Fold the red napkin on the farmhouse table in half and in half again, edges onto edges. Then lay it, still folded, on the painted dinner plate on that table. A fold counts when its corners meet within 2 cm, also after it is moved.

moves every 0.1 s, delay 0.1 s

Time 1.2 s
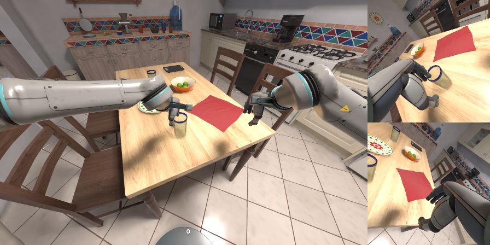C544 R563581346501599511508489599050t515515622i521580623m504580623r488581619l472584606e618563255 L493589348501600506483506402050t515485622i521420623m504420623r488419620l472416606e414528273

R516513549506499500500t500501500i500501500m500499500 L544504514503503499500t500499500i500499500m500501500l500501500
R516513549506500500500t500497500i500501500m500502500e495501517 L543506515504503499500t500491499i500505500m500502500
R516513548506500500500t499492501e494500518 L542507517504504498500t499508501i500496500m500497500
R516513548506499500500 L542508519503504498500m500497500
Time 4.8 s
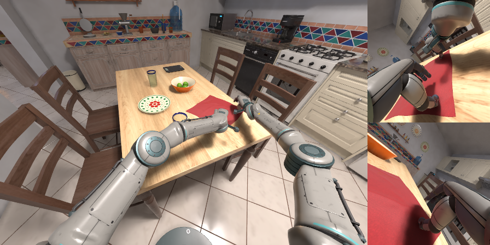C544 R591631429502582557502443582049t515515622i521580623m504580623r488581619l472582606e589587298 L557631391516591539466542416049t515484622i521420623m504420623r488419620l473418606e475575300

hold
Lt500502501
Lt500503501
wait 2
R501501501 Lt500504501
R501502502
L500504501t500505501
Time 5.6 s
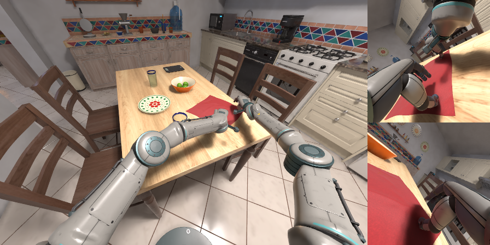C543 R591631429502582557502443582049t515515622i521580623m504580623r488581619l472582606e589586298 L557631391516591539466542416049t515483622i521420623m504420623r488419620l473418606e474575300

hold
Lt500505501
hold
Lt500506501
R500504501
R500505501
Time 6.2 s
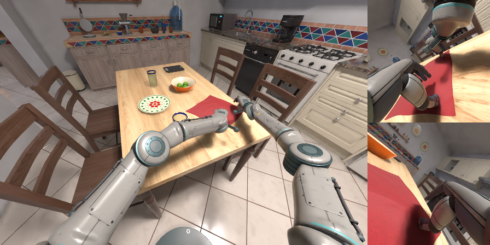C543 R591631429502582557503443582049t515516622i521580623m504580623r488581619l472582606e588586298 L557631391516591539466542416049t515483622i521420623m504420623r488419620l473418606e474575300

Lt500507500
Rt500498501
R501503501t500497501
Rt500496501 Lt499507501
R500504499 L501504499
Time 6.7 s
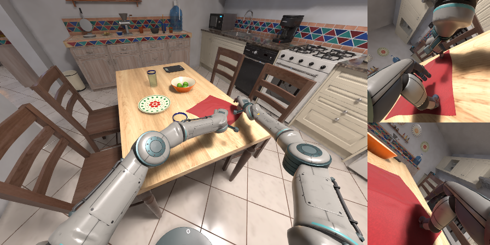C543 R591631429502582557503443582047t515518622i521580623m504580623r488581619l472582606e588586298 L557631391516591539466542416050t516484621i521420623m504420623r488419620l473418606e474575300

R500505497t500495500 L500503497500499500500
R502505492500499500500 L498503494t499508501
R502504485500498500500t500492501 L496503490500498500500
R503503478500497500500t499490501 L495503485500497500500
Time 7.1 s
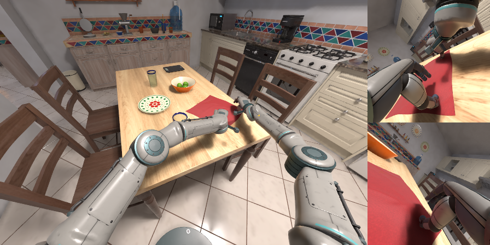C544 R591632426501582557502443582045t516520621i521580623m504580623r488581619l472582606e594589294 L556631389516591540467543416049t515483622i521420623m504420623r488419620l473418606e472572300

R503504472500496500500 L494503481500496500500t500507500
R504504467500496500500t499490501 L492503479499495501500t500507500
R503504464500496500500t499489501 L492503477499495501500
R503504464499496500500t499489501 L493503477500495501500t500506500
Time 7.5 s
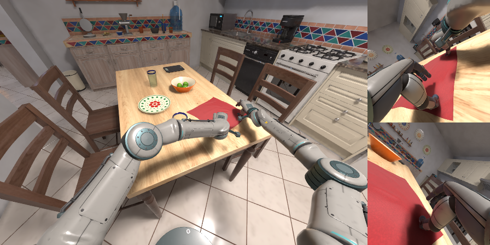C544 R592631414498582558497442582047t515518621i521580623m504580623r488581619l472582606e607590281 L553631381513590541473543414050t515485621i521420623m504420623r488419620l473418606e469564300

R503505464499495500500t499488501 L493503477500495500500t500505499
R503505465499495500500 L494503477499494500500t500503499
R504505465499495500500t499490501 L495503477499494501500t500502499
R504506465499495500500 L496502477499495501500e500492498
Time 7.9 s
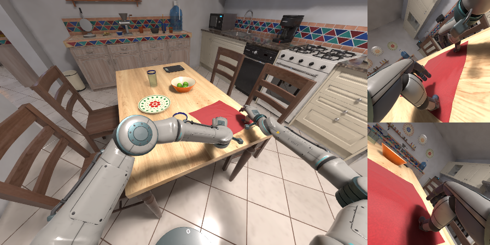C544 R593631398495582557492442581048t515517621i521580623m504580623r488581619l472582606e615587267 L550631371510590542480543412050t515485620i521420623m504420623r488419620l473418606e469558298

R504506466500495501500t499491500 L497502478500495501500t500503500e497498500
R504506467500495501500t500491500 L498502478500495501500e499499500
R505506468499496500500t500492499 L500501477499495500500t500503500
R506505469499496500500 L501501478499495500500
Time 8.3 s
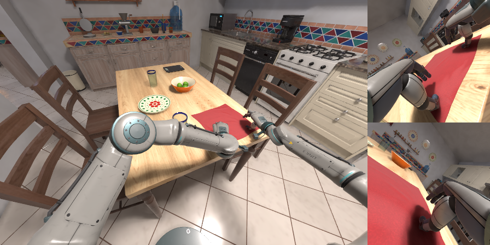C544 R595631384491582557486442580047t515518620i521580623m504580623r488581619l472582606e620584255 L549631361506590542487543411050t515484619i521420623m504420623r488419620l473418606e468556298

R506504471499495500500t500492499 L502501479500495501500e506499497
R506503474500496500500t500492500 L503501480500495501500t500503500e505502500
R507503479500496500500t500491500 L505502482500496500500t500503500e507503498
R507504483t500491500 L506501485500497500500e507504499
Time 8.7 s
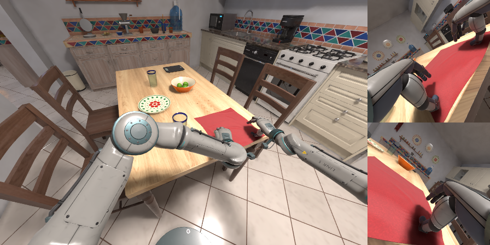C544 R597631372488582556481442580048t516517619i521580623m504580623r488581619l472582606e622580245 L549631352503591542493542410051t515485619i521420623m504420623r488419620l473418606e471556297

R506504486499498501500t499491500 L506501488500497500500e506506500
R505503490500498501500 L504502491e504505500
R503504494500498500500t499490501 L503502495500499501500e502505501
R503504497t499489501 L502501497t500503500e501504501
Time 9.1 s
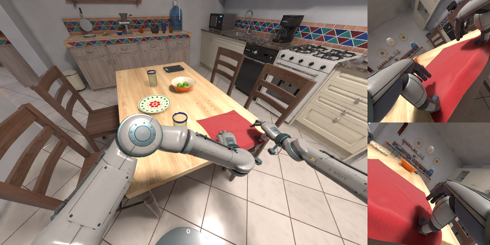C544 R599631367485582556479442579049t516516618i521580623m504580623r488581619l472582606e622579242 L551631347502590543496543410051t515486619i521420623m504420623r488419620l473418606e472557297

Rt498488500 L501501499499499500500
Lt500504500
Rt498487500 L500501501500500500500
Rt498488501
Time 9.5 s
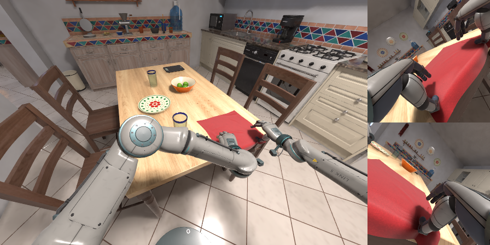C544 R599632366485582556479442579049t516515617i521580623m504580623r488581619l472582606e622579241 L552631346501591542497542409052t515487619i521420623m504420623r488419620l473418606e472558297

Rt498486501
Rt498488501 L501501501t499503500
Rt498486501
Rt498488501 Lt498503500
Rt498486501
Rt498488501 Lt498503500
Rt498486501
Rt499488501 Lt499504500
Rt498486501
Rt499488501
Rt498486501
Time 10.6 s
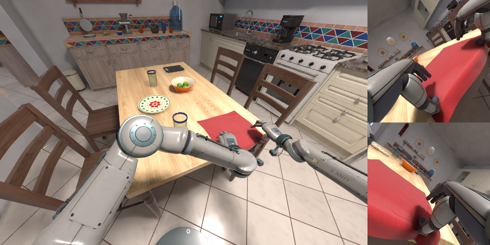C543 R599631366485582556479442579050t515515618i521580623m504580623r488581619l472582606e622579241 L552631346502591542497542409054t515489619i521420623m504420623r488419620l473418606e472558297

Rt499488500 Lt499504501
R502504501t499486501
Rt499488501
Rt499486501
Rt499488500 Lt498505500
Rt499486501
Rt499488500
Rt499486501 Lt498506500
Rt499488500 Lt498507500
Rt499486501 Lt498506500
Rt499488501 Lt498508500
Rt498486501 Lt498506500
Rt499488501 Lt498508500
R501504502t499486501 L500503502t498507500
R501504504t499488500 L499503504t499506500
R500505505t499487500 L498503505
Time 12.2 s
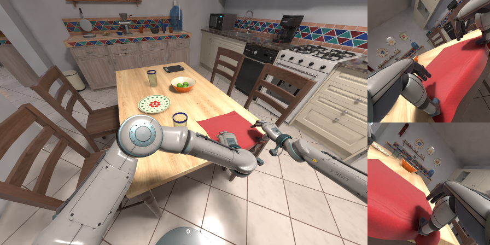C543 R599631367485582556479442579051t515513618i521580623m504580623r488581619l472582606e622579242 L551631347502591542497542409058t515493618i521420623m504420623r488419620l473418606e472559298

R500505506t499489500 L498503505t498505500
Rt499490501 Le494512506
R501505505t499488502 Le488525511
Rt500490501 L500504503t496503500e486532512
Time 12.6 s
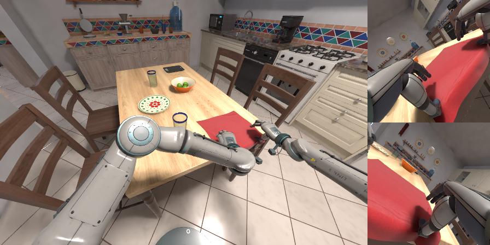C543 R598631368486582556479443579053t514512617i521580623m504580623r488581619l472582606e622579242 L551631348502591542497542409060t515495618i521420623m504420623r488419620l473418606e469563301

Le487533510
Rt501491501 L500504504e488535508
Rt501490501 Lt496503500e489536505
Rt501487502 L499503503e491537503
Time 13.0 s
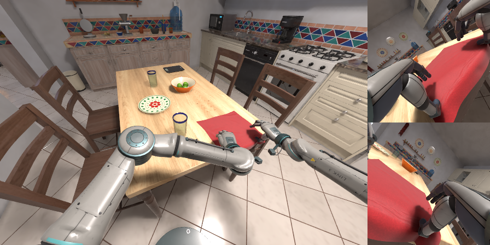C543 R598632367486582555478443579052t514512617i521580623m504580623r488581619l472582606e622579242 L551631348502591542497542409060t515495618i521420623m504420623r488419620l473418606e465574304

Ri500504500m500504500r500504500l500503499 Lt496503501i500496500m500497500r500496500l500497500e492537500
R503501505t501491505i500497500m500499500r500494500l500495501 L500500503t500501504i500504500m500501500r500506500l500505501e495527499
R504496504t502501505i500493500m500496500 L500495501t501490504i500510500m500505500e498509500
R510492499498500500500t502512503i499486499m500492499 L503492495501500500500t502478501i499516499m500508499
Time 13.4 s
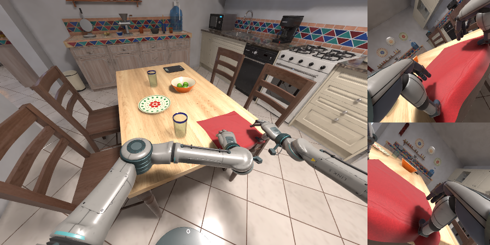C543 R599631367486582555478443579051t515512621i521578623m504580623r488577619l472579607e622578242 L551630347502591541497541409057t514494621i521423623m504420623r488423620l473421607e462588303

R517489493496500499500t501521498i499485498m500491498r500496500l500497500e500485493 L508490485502500500500t502471497i499517498m500510499r500505500l500504501
R521488487494500499500t499495500i500511500m500508500r500510500l500509498 L511492477t500504500i500487500m500492500r500490500l500491498
R525494483493500499500 L513498472m500489501
R525503482493500498500 L513503473501500500500
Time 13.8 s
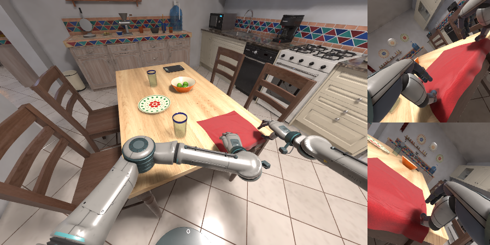C543 R608628361487587547477451584049t515516622i521579623m504582622r488582619l472584606e622571238 L555627338502590543497543410048t515483622i521422623m504419623r488418620l473417606e466584303

R521505486495500499500i500506500 L511506479
R514505490497500499500 L507505486i500498500e508501497
L503503493e505505498
Le502503499
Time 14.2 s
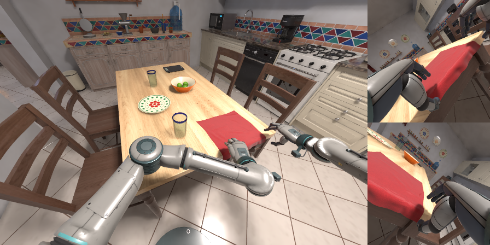C544 R614629356489590543477456587060t515510622i521585623m504585622r488585619l472586605e621568235 L558629331502590544497544410060t515490622i521415623m504415623r488415620l473414605e470584301

R500501500
hold
hold
hold
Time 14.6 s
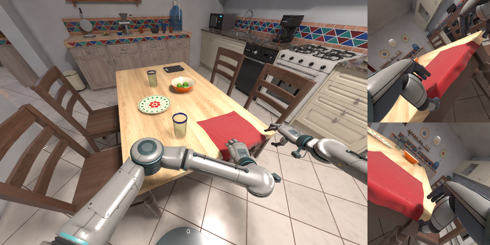C544 R614630356489590542477456587060t515510622i521585623m504585622r488585619l472586605e621569235 L558629331502590544497544410060t515490622i521415623m504415623r488415620l473414605e470585301

hold
R499500500
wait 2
R501506499503500501500t500497500i500503500m500503500r500503500l500503499 L500507499503500500500t500501500i500499500m500498500r500499500l500499500
R500512498507500502500t500496500r500504500 L499514498507500500500
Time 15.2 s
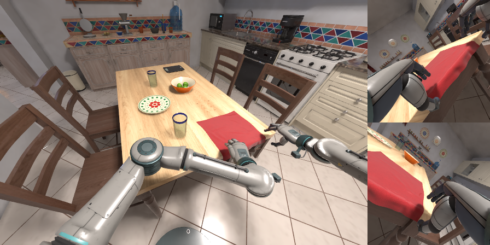C544 R614631356488589544477455586061t515510622i521586623m504586623r488586619l472587605e622570234 L558631331502589545497545411060t515490622i521415623m504415623r488414620l473414605e471585301

R499516499509500503500m500503500r500503500l500503499 L500517497510500500500m500499500
R498519499510499503500 L499518498511500500500
R498519499512499503500 L499517499511500499500
R499518499515500504500 L498515501511500499500e508508496
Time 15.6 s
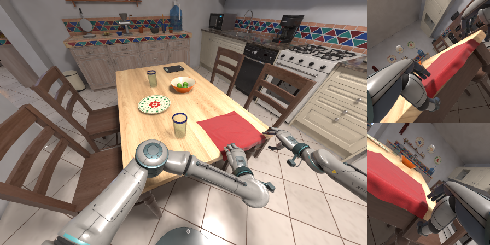C544 R613638356484580557479440577067t515506622i521588623m504588622r487589619l472589604e622580232 L558638331502581559497559419062t515491622i521414623m504414623r487414620l473413605e474586299

R499516502514500504500 L497511503510500500500e505511497
R498512506511501502500 L496508507507500500500e500510499
R496507511507501501500 L494506511504500500500e495509501
R494503515 L492503516e491507503
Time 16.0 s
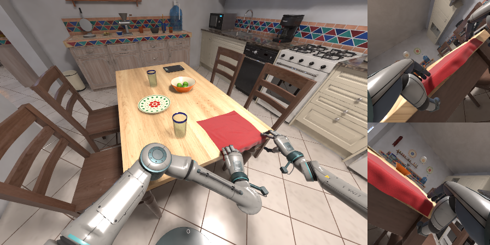C544 R612642359481569570482427566067t515506622i521588623m504588622r487589619l472589604e622585236 L556640334502574568497568427062t515491622i521414623m504414623r487414620l473413605e474590299

R493501516 L493501517e489504504
R494500514 L494500514
R497499508t500503500i500499500m500499500r500497500l500498501 L496498508t500496500i500502500m500501500r500502500l500502501
R499497502t501508499i500497500m500498500 L499494501t501492499i500504500m500502500
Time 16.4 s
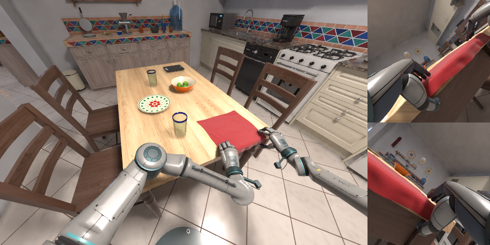C544 R610641364481568571482427566066t515507622i521588623m504588622r488588619l472589604e622584242 L554640340502574568497568427061t515490622i521414623m504414623r487414620l473414605e470590300

R501495496t500505500i500496500m500495500r500495500l500496501 L500493496t500495500i500505500m500505500r500504500l500504501
R503495493t500499500i500499500m500499500 L501493494t500500499i500501500m500501500r500505500l500504501
R503495492t500503500i500498500m500498500r500495500l500495501 L502494493t500497500i500502500m500502500r500505500l500504501
R503494492t500501500i500496500m500495500l501500500 L502494493t500499500i500504500m500505500r500504500
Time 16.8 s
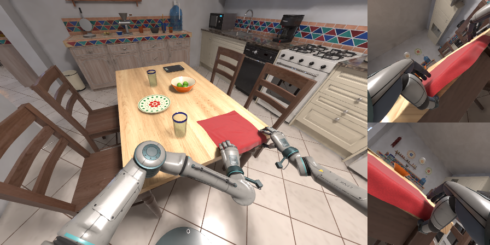C544 R610639362481568571482427566059t515511622i521585623m504585623r488583619l472585605e622584239 L554637338502573568497568427053t515486622i521418623m504417623r488419620l473418606e471588300

R502493493t500503500i500495500r500495500l500495501 L502493495m500505500r500505500l500503501
R501491496t500502500i500495500m500495500 L501491496t500499500i500504500m500505500l500504501
R500491498499500500500t500503500i500495500m500495500r500495500l500494502 L500491498t500498500i500505500m500505500r500505500l500505501
R500490500498500500500t500503500i500495500l500496501 L500492499i500505500m500505500l500504501
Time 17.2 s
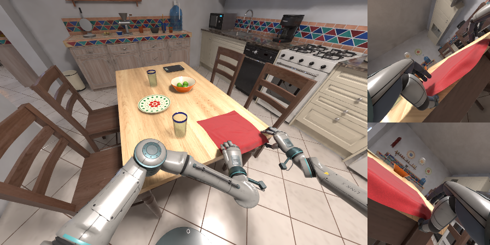C544 R611635360481569570482427566049t515514622i521579623m504579623r488578619l472580607e622584234 L554633336502573568497568427045t515483622i521423623m504423623r488425620l473423607e471585300

R500491500497500499500t500509500i500495500m500496500r500495500l500495501 L500494498499500500500t500491500i500505500m500505500r500505500l500505501
R499493500497500499500t500503500i500495500m500496500r500496500 L500496498t500495500i500505500m500505500
R500496499497500499500t500509500i500495500m500496500r500495500l500495501 L500499498499499500500m500502500r500506500l500506500
R501499499497500499500t500503500i500495500m500496500r500496500 L500501498498499500500t500497500i500505500m500504500l500502500
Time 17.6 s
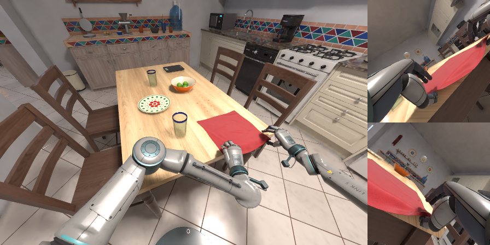C544 R611632360482572567481431570038t515520622i521572623m504574623r488573619l472574608e622583233 L554632335502574567498567426033t515477622i521430623m504429623r488430620l473428608e471584300

R501502499497500499500t500504500i500495500m500496500r500495500l501495500 L500502498498500500500t500496500i500506500m500505500r500505500l500502500
R500502499497500499500t500504500i500496500m500496500r500496500 Lm500505500l499503500
R500502499497500500500i500495500m500496500r500495500 L500502499499500500500t499493500i500506499m500505500r500505500
R500502498497500500500t500504500i500496500m500496500r500496500l500496500 L500502498498500500500t499496500m500505500l500503500
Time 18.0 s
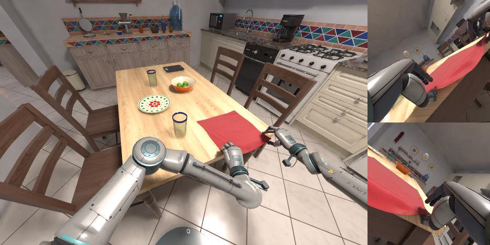C544 R611633359483575564481434573027t515526622i521567623m504569623r488567619l473569608e622582233 L554633335502576565498565424023t515473622i521436623m504435623r488435620l472432608e471584300

R500502498498500499500t500505500i500494499m500496500r500495500l500495500 L500502497t500491500i500505499m500505500r500506499l500506500
R500502498t500505500m500496500r500496500l500495500 L499502497t500496500i500502500m500505500e499504500
R501502498t500505500i500495499m500496500r500495500l500495500 L500502498t500495500m500505500r500506500l500506500
R501502497t499505500i500498500m500496500l500496500 L500502498t500496500i500501500m500505500l500506500
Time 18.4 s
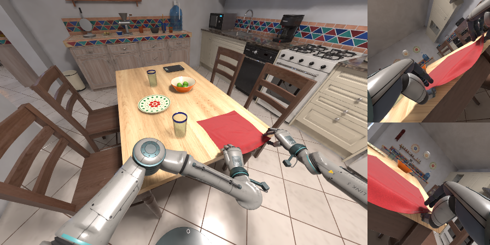C544 R611635358484577562480436574016t516531622i521561622m504564623r488561619l473564608e622582232 L554634333502577564498564423011t515466622i521440622m504441623r488442619l472438608e471585300

R501502498t499505500m500496500r500495500l500495500 L500503498t500496500i500503499m500505500r500504500l500506499
R501502498t500505500m500496500r500495500l500495500 Lt500495500i500504499m500505500r500506500l500506499
R500502498t500505500i500497499m500496500r500495500l500495499 Lt500495500m500505500
R500501499t500505500i500496499m500496500r500495500l500494499 Lt500495500i500498501m500505500r500505500l500501500
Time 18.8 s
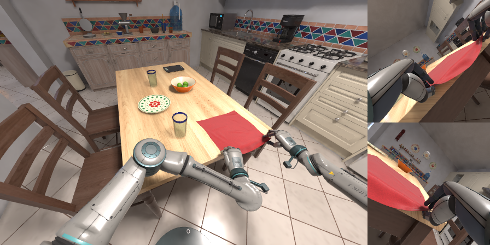C544 R612635357484577562480436574007t515537622i521559622m504559623r488555619l472557608e622582232 L554634333502577564498564423000t515461622i521444621m504447623r488448620l472445607e471586300

Rt500505500m500496501r500495500 Lt500495500m500505500r500504500
Rt500505500i500502501m500496501r500495500l500499500 Lt500495500i500501500m500504500l500501500
Rt500505500m500495500r500495500 Lt500494499i500504499l500504499
Rt500505500i500499500m500494500l500496499 Lt500494499
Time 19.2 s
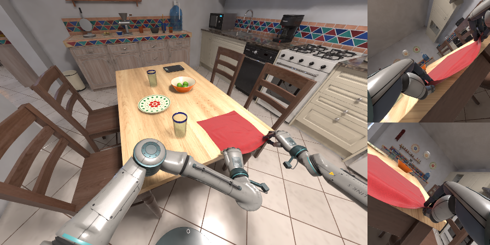C544 R612635357484577562480436574000t515543622i521558622m504554623r488549620l472554607e622582232 L554634333502577564498564423000t515458623i521443622m504450624r487452620l472447607e471586300

Rt500505499m500494499l500496499 Li500504499l500503499
Rt500505499i500496499m500494499l500496499
R500499501499500500500i500496499 L499498501i500504499l500501500
R499496504498500500500t500503499 L498496504498500500500t499498499i500504499
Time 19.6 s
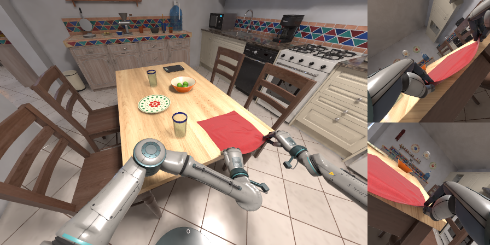C544 R612635357484577562480436574000t515543623i521556621m504551624r488547619l472550606e622582232 L554634333502577564498564423000t516457623i521444621m504449625r488452620l472450606e471585300

R497492508497500499500t500502499i500496499 L496494507496500500500i500505499
R496489512495500499500i500496499 L494491511495500500500
R495487515494499499500i500496499 L493488513494500500500i500505498
R495487515494500498500i500496499 L492488514494500500500
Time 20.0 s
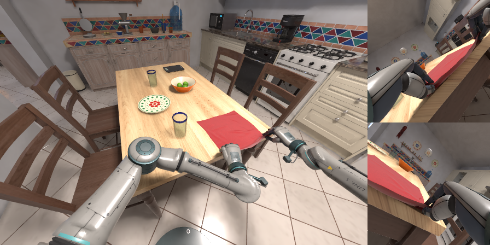C544 R610631362484581556479442578000t515542623i521555621m504550624r488547619l472550606e622579236 L552630337502581558498558419000t515458624i522446621m504450624r488452620l473450606e466585302

R495488514495500498500t500506497i500499499 L493490512495500500500
R497490510496500499500t500511495i500497499m501495498 L495492509496501500500i499498501
R499494506t501515493i500494498m501494497 L498495505i499494502
Rt501515494 L499498502499500500500
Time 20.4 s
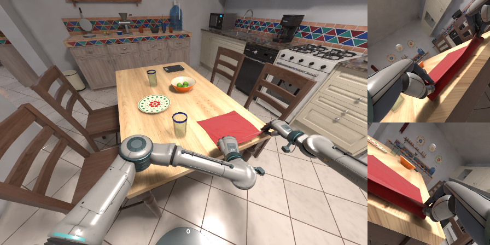C544 R609628366486585551478447582000t516542623i521555621m504550624r488547619l472550606e622577240 L550627341502585553497553415000t515458623i521444621m504450624r488452620l473450606e461584303

R500499500 Li500503499
R500499500i499494498 Li500504499
hold
hold
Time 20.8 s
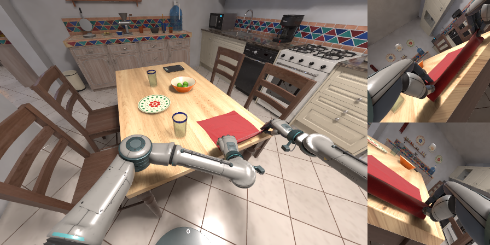C544 R609627366486585551478447582000t516543623i521555621m504550624r488547619l472550606e622577240 L549627341502585553497553415000t515458623i521444621m504450624r488452620l473450606e461584303

Li500503499
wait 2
Li500501500
R499499501499500500500 L499499501499500500500i500496501
R496495506497500499500 L497495506497500500500i500501500
R493490510494500499500 L495491511494499500500i500504499
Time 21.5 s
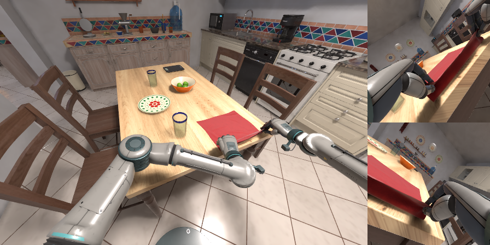C544 R608626368487586549477449583000t516543623i521555621m504550624r488547619l472550606e622577242 L549626342502586551497551414000t515458623i521443622m504450624r488452620l473450606e460584304

R491487514492501499500 L492487515492499500500
R491485516491502498500 L491485517491499500500i500505499e489501502
R491484518490502497500 L491484519489499500500i500505499e490503501
R490481522487502497500 L488482523487499500500
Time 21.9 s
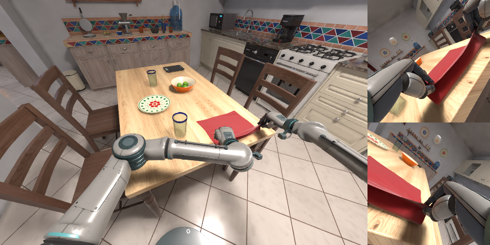C544 R605621374490592538478461589000t516543623i521555621m504550624r488547619l472550606e621581249 L545621349501592538499538408000t515459624i522446621m504450624r488452620l473450606e456585304

R487481526486503497500 L486481527485499500500t500496498i499501499m500503498
R486486529487504496500e485511545 L485486530484499500500t501491496i499503499m500504498
R487491529488503497500e482501545 L486492530484499500500t501486494i499506498m500505497
R487495529490503497500e479499543 L487498530485499500500t502484493i499507497m501506497
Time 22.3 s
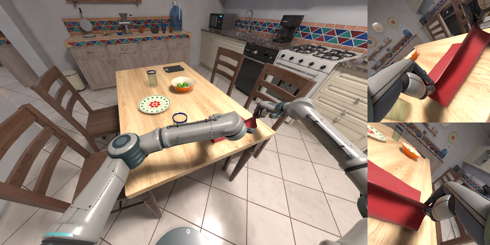C544 R600614385496598519481481596000t516543623i521555621m504550624r488547619l472550606e615585268 L539614360500599515500515401000t515458623i521446621m503451624r488452620l473450606e455583305

R487502528492503498500e477501538 L488502529487499500500
R488508527495502499500e477503534 L488508528491499500500
R490513526498501499500 L488513526495499500500
R491516523 L489517524
